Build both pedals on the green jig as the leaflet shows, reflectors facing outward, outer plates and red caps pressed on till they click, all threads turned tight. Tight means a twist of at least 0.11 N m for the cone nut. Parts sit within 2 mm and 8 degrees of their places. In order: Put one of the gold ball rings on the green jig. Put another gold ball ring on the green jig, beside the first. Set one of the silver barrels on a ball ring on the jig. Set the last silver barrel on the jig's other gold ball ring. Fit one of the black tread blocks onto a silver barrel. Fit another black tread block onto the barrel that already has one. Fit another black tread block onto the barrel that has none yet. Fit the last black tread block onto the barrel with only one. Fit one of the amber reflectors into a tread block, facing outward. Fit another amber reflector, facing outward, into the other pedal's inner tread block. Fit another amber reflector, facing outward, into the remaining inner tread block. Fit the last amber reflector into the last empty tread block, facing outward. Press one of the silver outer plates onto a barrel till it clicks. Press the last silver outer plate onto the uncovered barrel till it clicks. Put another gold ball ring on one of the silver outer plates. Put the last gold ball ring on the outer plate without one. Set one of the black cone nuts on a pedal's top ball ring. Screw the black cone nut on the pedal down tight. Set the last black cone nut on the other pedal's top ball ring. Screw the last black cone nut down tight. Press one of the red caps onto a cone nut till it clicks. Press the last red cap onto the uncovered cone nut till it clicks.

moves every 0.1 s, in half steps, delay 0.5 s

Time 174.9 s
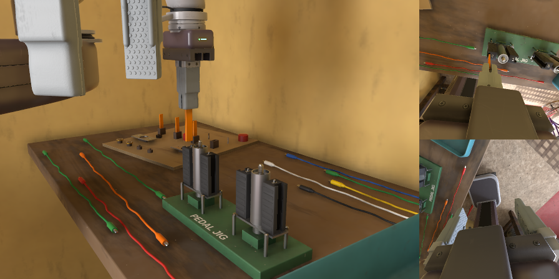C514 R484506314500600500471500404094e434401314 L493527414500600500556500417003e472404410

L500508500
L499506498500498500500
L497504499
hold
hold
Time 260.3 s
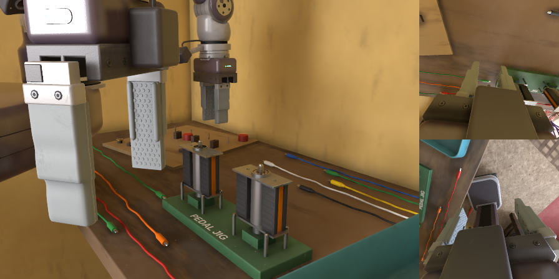C514 R484525314500600500471500404094e434420314 L503540449501600499555499417038e473425426

L426512577
L422512575
L421512573
L421514571
L421516571
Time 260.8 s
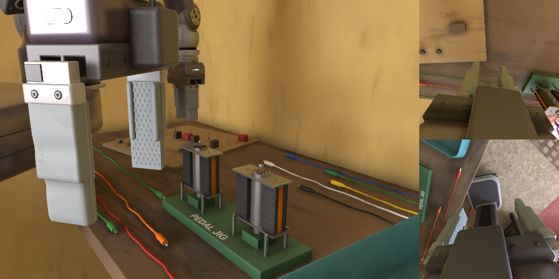C514 R484525314500600500471500404094e434420314 L486544473501600499555499416038e466428440

L420516572
L419518570
L420518569
L424520571
L426524570
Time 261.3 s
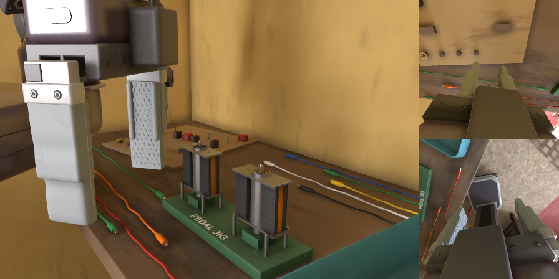C514 R484525314500600500471500404094e434420314 L465548493501600499555499416038e456433453

L429532568
L438540560
L461542539
L483534515
L497520502
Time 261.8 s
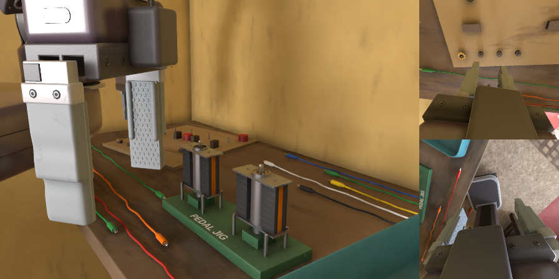C514 R484525314501600500471500404094e434420314 L444553513501600499555499417038e444443465

hold
hold
hold
hold
hold
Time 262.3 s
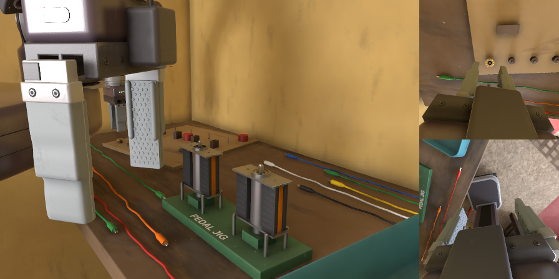C514 R484525314501600500471500404094e434420314 L432563524500600499555500417038e436456474

L502498496
hold
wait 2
L500508496
L501520494499500498500
L501528497
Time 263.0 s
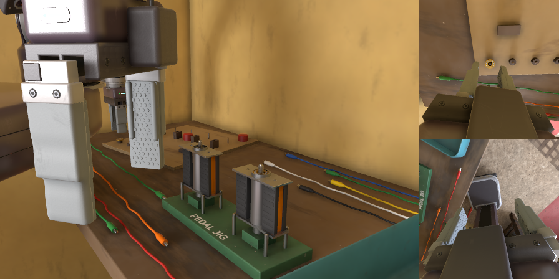C514 R484525314501600500471500404094e434420314 L433563524500600500555500417038e437457475

L501530497
L501522497
L501508497
hold
L499498498
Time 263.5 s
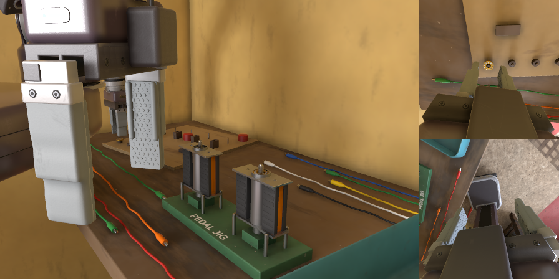C514 R484525314501600500471500404094e434420314 L433566523500600500555499417038e436458475

hold
L500498500500500500462
L502498499
L501498497
hold
hold
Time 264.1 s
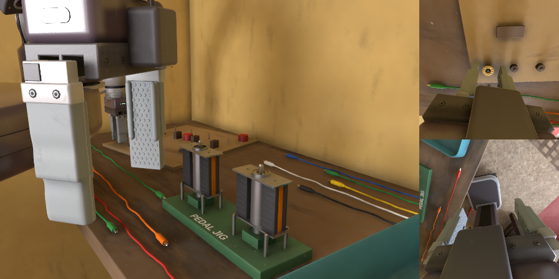C514 R484525314501600500471500404094e434420314 L433570523500600500555499417038e436462477

hold
L501484497
L502470496
L517454482
L534444467
L551446449
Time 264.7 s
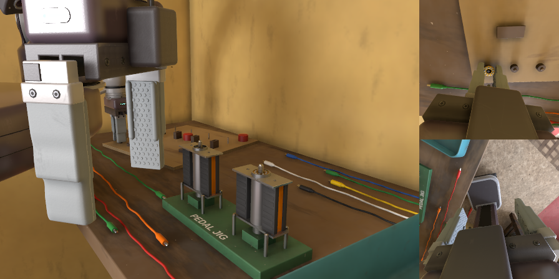C514 R484525314501600500471500404094e434420314 L433570523501600500555499417020e436462477

L566454435
L575464432
L577470431
L577472431
L576472429
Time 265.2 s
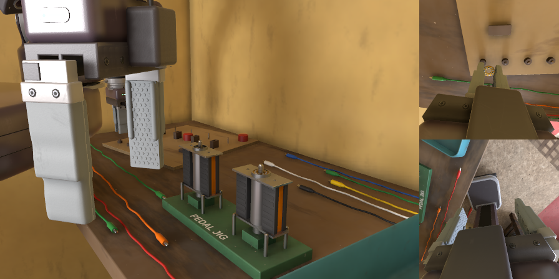C514 R484525314501600499471500404094e434420314 L436562520500600500555500417020e439453473

L575474427
L576476426
L575478424
L570480423
L569480419
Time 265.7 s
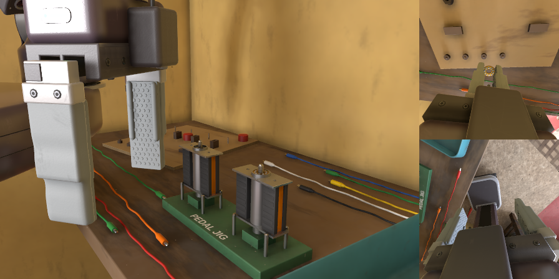C514 R484525314501600499471500404094e434420314 L456552502500600501555501417020e450439461

L566480416
L561482412
L557482410
L552482406497500499500
L546484405
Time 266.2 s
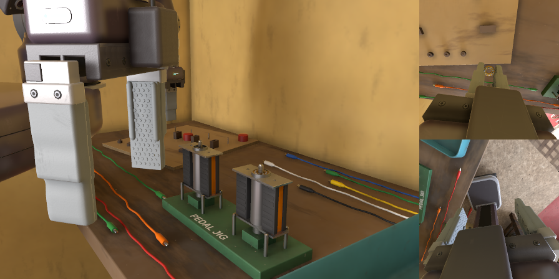C514 R484525314501600499471500404094e434420314 L477546482500600501555501417020e461431447

L540484402
L532484397
L522484396
L514484394497500499500
L504484394
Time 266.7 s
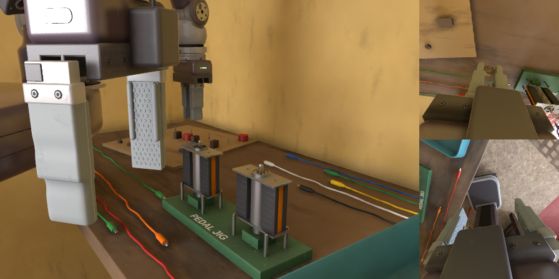C514 R484525314500600499471500404094e434420314 L493541459500600501555501417020e468425432

L494486393
L484492399
L478500408
L480510437
L486518466
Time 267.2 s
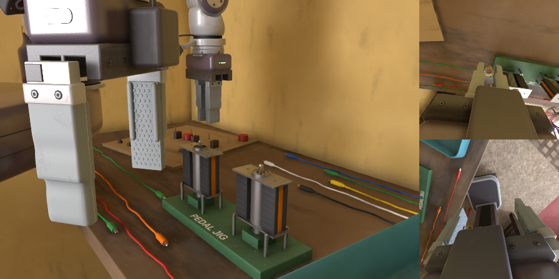C514 R484525314500600499471500404094e434420314 L502537432501600501555501417020e468421417

L493514488498500501500
hold
hold
hold
hold
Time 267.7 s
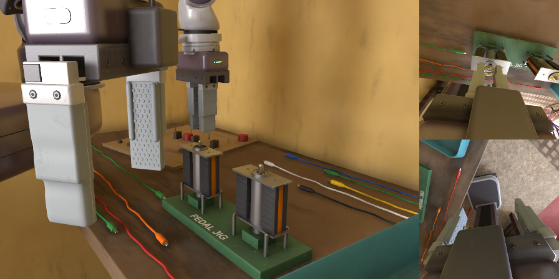C514 R484525313500600500471500404094e434420314 L498536407501600501555500417020e464419406

hold
hold
hold
L497500499
hold
hold
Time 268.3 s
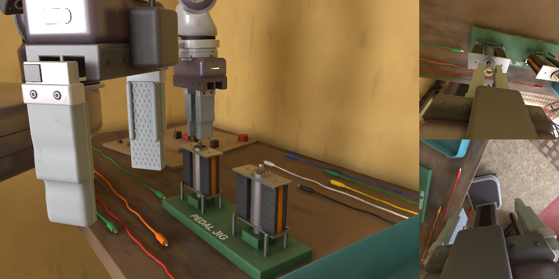C514 R484525314500600500471500404094e434420314 L498538406501600500555500417020e465420405

hold
L498506501
L499514503
L499514503
L500510500
L497510499
L497510499
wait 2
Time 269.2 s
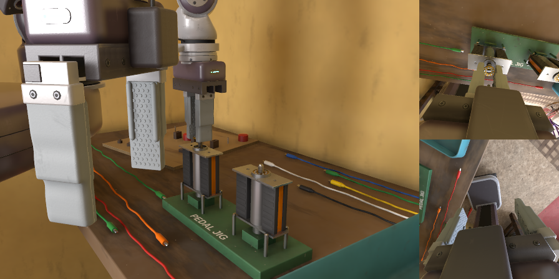C514 R484525314500600500471500404094e434420314 L497540406500600500555500417020e467421405

L500498500500500500512
hold
hold
hold
L497500499
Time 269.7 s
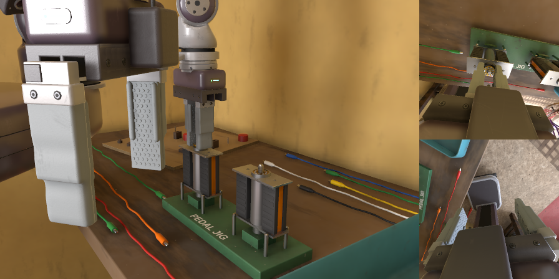C514 R484525314500600500471500404094e434420314 L497543406500600500555500417020e470422406

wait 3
L500482500
L502464503
L509446522500496500500
L519440545500490500500
L527460573500486500500
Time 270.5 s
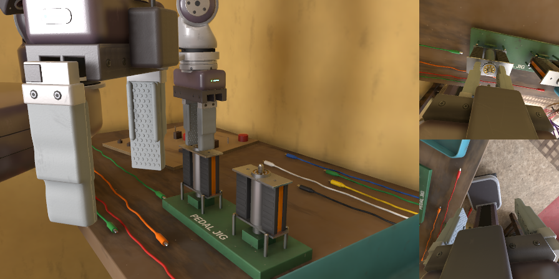C514 R484525314500600500471500404094e434420314 L497543406500600500555500417032e470422406

L529484595500484500500
L524504603501484502500
L517516605503482501500
L508522606503482501500
L500524606503482501500
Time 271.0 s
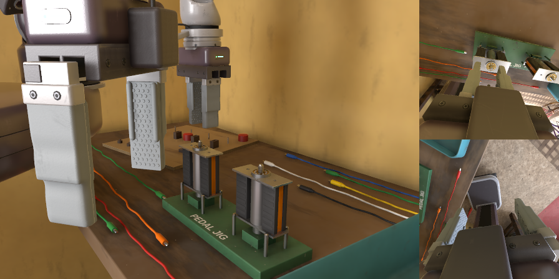C514 R484525314500600500471500404094e434420314 L500533411501600500558499419032e462418407

L495526605504482500500
L491526602503482498500
L487528603502480499500
L482528603503480501500
L479530603503480501500
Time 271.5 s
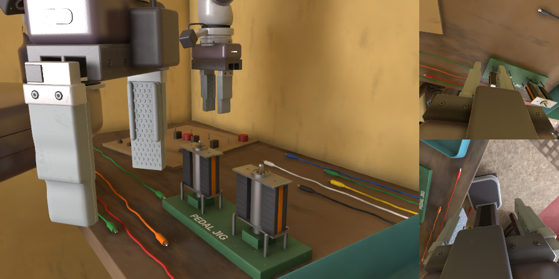C514 R484525314500600500471500404094e434420314 L505534439500600499570499429032e469421420

L479532603503478501500
L478532601503478501500
L476534598503478501500
L475536596503476501500
L477540595504476500500
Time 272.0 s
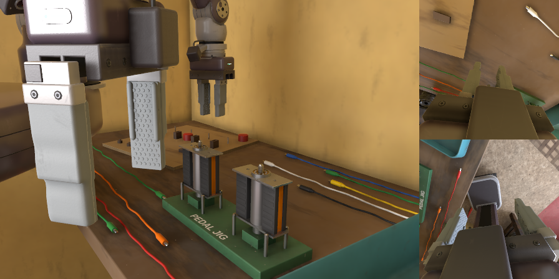C514 R484525314501600500471500404094e434420314 L503540464501600499581498441032e473429437

L478548589503476501500
L481552578503478501500
L488548548503488501500
L493538519
L495522503503498501500
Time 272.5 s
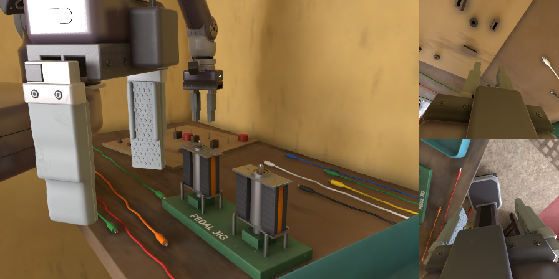C514 R484525314501600500471500404094e434420314 L497550495500600499592499461032e473442456

hold
L499500498502500499500
hold
L499498498
hold
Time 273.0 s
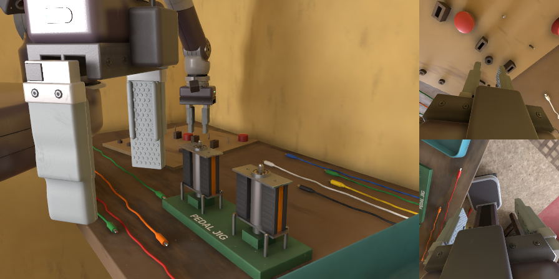C514 R484525314501600500471500404094e434420314 L493563511500600499597500475032e472456467

hold
hold
L501496497
hold
L499498498
hold
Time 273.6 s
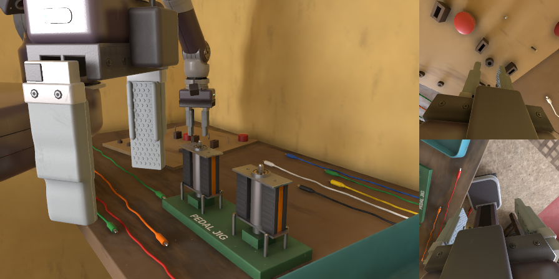C514 R484525314500600500471500404094e434420314 L493564511500600500597500475032e472457468

hold
L499508498
L499520498
L500530500
L498532501
L497522499502498499500
L499510498
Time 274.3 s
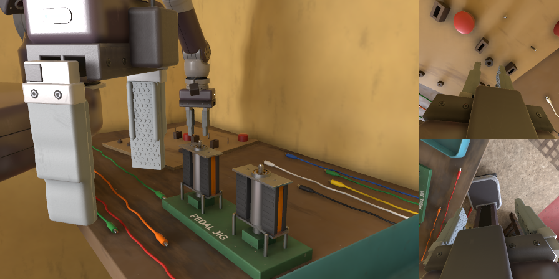C514 R484525314500600500471500404094e434420314 L493564511500600500597500475032e472457468

L499502498500500500500
L499498498
hold
L499498498500500500468
hold
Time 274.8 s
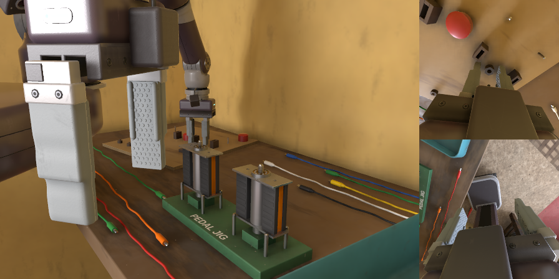C514 R484525314500600500471500404094e434420314 L493571512500600500597500476032e473462470

hold
hold
hold
hold
L499480498
L502462492502498499500
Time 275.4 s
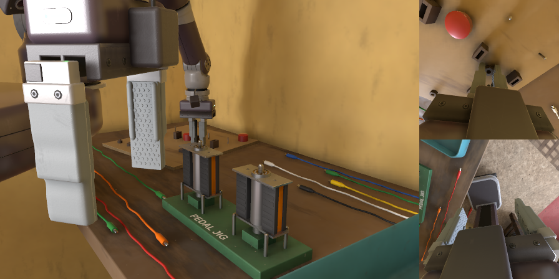C514 R484525314500600500471500404094e434420314 L493571512500600500597500476016e473463470

L508446464500492500500
L514440432498484501500
L520448412498478501500
L523460401498476501500
L524468395498474501500
L525472392497474499500
L526476394497476499500
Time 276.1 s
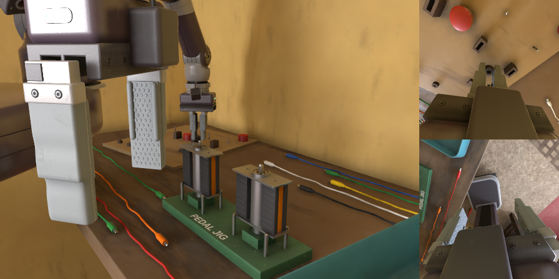C514 R484525314500600499471500404094e434420314 L494564509500600501598500479016e473456466

L526476394497476499500
L525476392497474499500
L524474391497474499500
L522476392497476499500
L522476392497476499500
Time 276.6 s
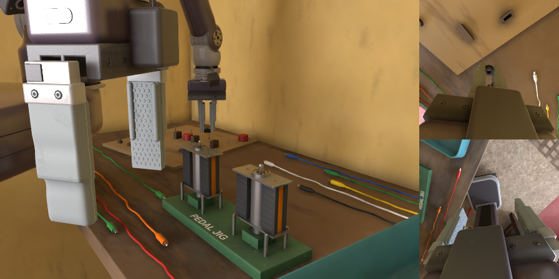C514 R484525314500600499471500404094e434420314 L501554482500600501600500501016e476440450

L522476392497476499500
L520478393497478499500
L519478391497478499500
L519476391497476499500
L516476391498476501500
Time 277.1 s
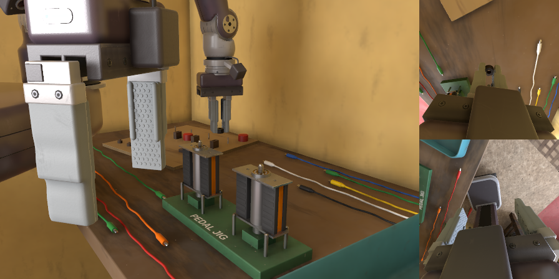C514 R484525314500600499471500404094e434420314 L508548453501600501597499525016e479431432

L513478393497478499500
L511478389496476500500
L511476389496476500500
L509478390497476499500
L507482391497476499500
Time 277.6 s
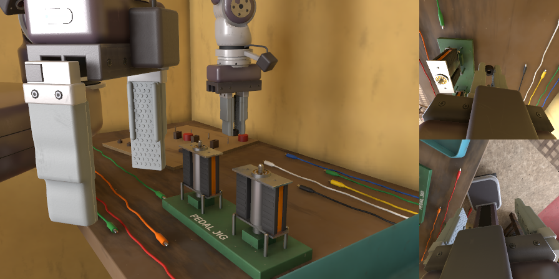C514 R484525314500600499471500404094e434420314 L514542424501600502589499546016e478426414

L507488391497476499500
L506494400498476501500
L501510431497482502500
L501520464
L500516486497496499500
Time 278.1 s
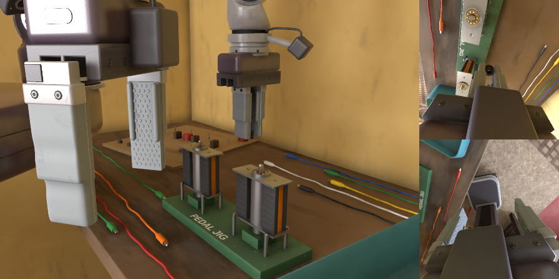C514 R484525314500600499471500404094e434420314 L518536395501600502577498564016e476423400

L498504497499498498500
L498498501
L498498501
hold
hold
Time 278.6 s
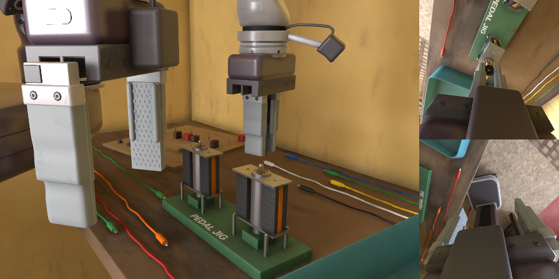C514 R484525313500600500471500404094e434420314 L520537373500600501565499576016e479426389

L498500501
hold
hold
L498498501
hold
hold
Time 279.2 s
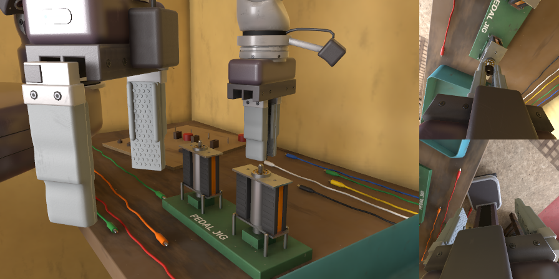C514 R484525313500600500471500404094e434420314 L520537373501600500564499577016e479426389

L498504501
L498510501
L498512501
L498510501
L498508501
L498506501500508500500
L498504501500548500500
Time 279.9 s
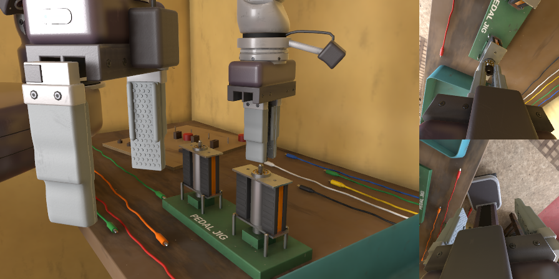C514 R484525314500600500471500404094e434420314 L520538373501600500564499577016e480427389

L498502501500592500500
L498502501500612500500
L498502501500616500500
L497502502500614500500
L497502502500616500500
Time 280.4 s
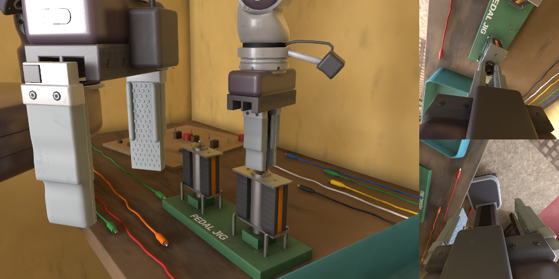C514 R484525313500600500471500404094e434420314 L520541373501600500570499572016e481428388

L497502502500616500500
L497502502500616500500
L497502502500614500500
L498502504500616500500
L498502504502616499500
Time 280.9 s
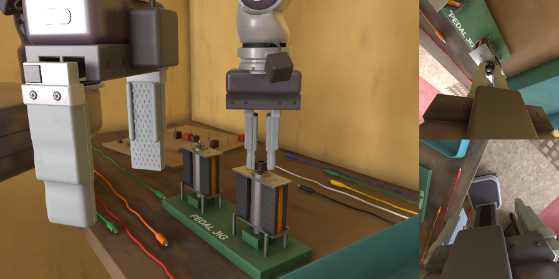C514 R484525313500600500471500404094e434420314 L520541373501600500597499475016e481428388

L498502504502616499500
L498502504500614500500
L498502504501616502500
L498502504503616501500
L498502504502614499500
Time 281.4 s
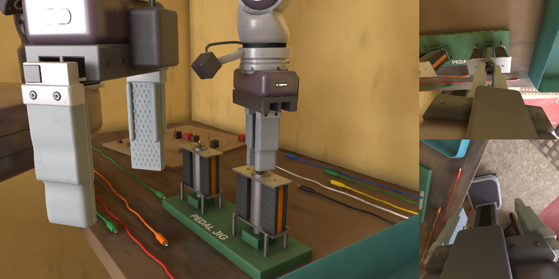C514 R484525313500600500471500404094e434420314 L520541373501600500521500402016e481428388

L498502504500616500500
L498502504500616500500
L498502504502616499500
L499502503502616499500
L499502503500616500500
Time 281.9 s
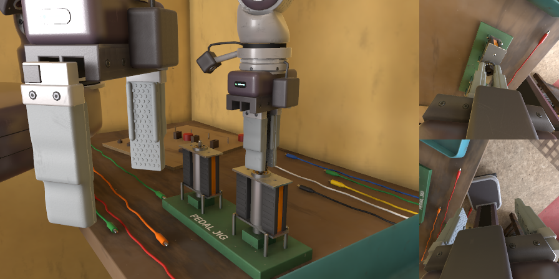C514 R484525313500600500471500404094e434420314 L520541373501600500423500436016e481428388

L499502503500616500500
L499502503500616500500
L499502503500616500500
L499502503500616500500
L499502503500608500500
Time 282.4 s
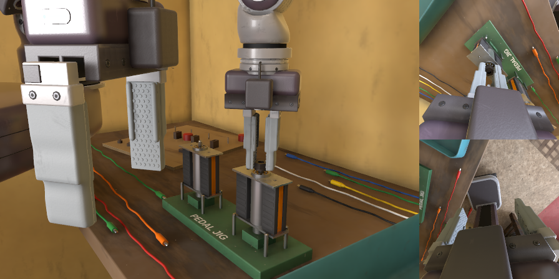C514 R484525313500600500471500404094e434420314 L520541373500600500408500539016e481428388

L499502503500568500500
hold
hold
hold
L499502503500500500510
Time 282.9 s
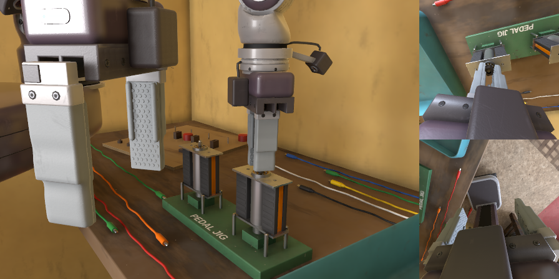C514 R484525313501600500471500404094e434420314 L520541373500600500492500600016e482429388

L499502503500500500509
hold
hold
L497498499499476498500
L497498499501430497500
L497498502502398499500
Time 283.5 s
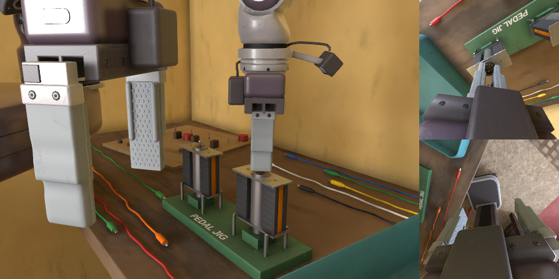C514 R484525313501600500471500404094e434420314 L520541373500600500512500599018e482429388

L497498502500388500500
L498496501500388500500
L498496501500390500500
L497498499500388500500
L497500499500390500500
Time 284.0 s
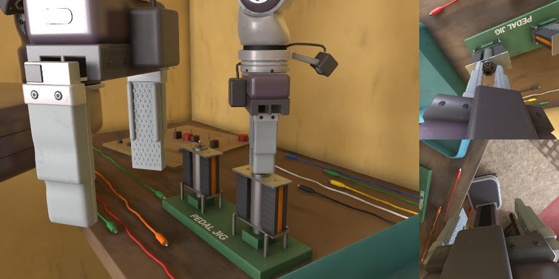C514 R484525314500600500471500404094e434420314 L520542373501600500487500599025e482429388

L498498501500388500500
L498498501500388500500
L498498501500390500500
L497498499500388500500
L497498499500388500500
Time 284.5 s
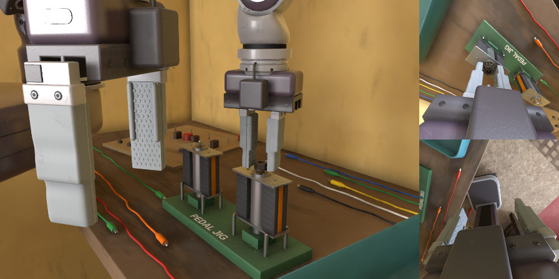C514 R484525314500600500471500404094e434420314 L520541373501600500407501537025e481429388

L497498499500390500500
L498498501500388500500
L498496501500388500500
L497496499500390500500
L497498499499390498500
